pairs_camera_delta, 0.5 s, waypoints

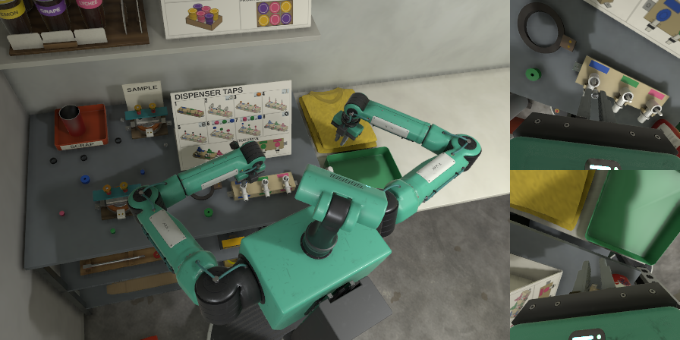R 336 -117 1625, -10 53 84, 72 62 -30, 17. L -33 42 1548, -11 44 89, 87 -38 30, 13. Base. Camera 1453, 10 -52 -85

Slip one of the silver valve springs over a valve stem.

R: position x=+0 y=+0 z=+0 | L: position x=-5 y=-2 z=+6 grip=-3 | base forward=+0 left=+0 turn_left=+0.0
